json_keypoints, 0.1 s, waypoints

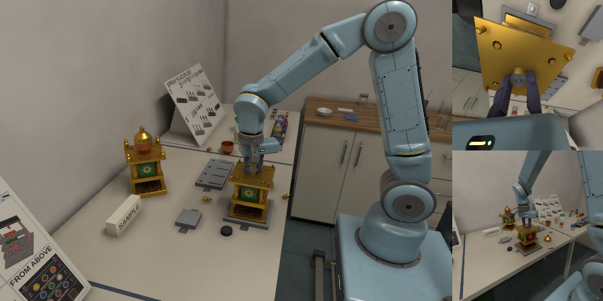R 462 -2 151, -1 -1 -100, 87 49 -2, 25. Base. Camera 347 725 590, 22 -86 -46, -96 -26 3
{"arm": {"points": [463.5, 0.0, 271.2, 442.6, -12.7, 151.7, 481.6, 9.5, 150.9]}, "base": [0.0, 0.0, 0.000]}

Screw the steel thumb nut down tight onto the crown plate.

{"arm": {"points": [464.2, -2.3, 270.2, 444.1, -6.8, 150.7, 478.7, 0.5, 149.8]}, "base": [0.0, 0.3, 0.000]}
